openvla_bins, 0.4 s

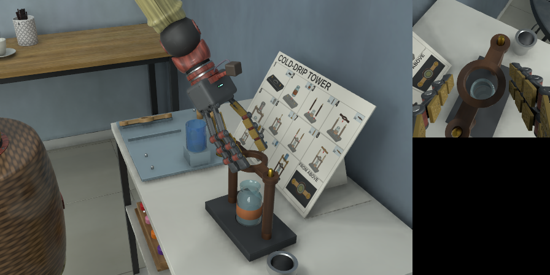R 90 31 913, 51 85 8, -58 41 -70, 81. Base. Camera 664, -2 -88 -48

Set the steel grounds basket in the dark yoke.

126 106 89 128 130 131 156 128 128 128
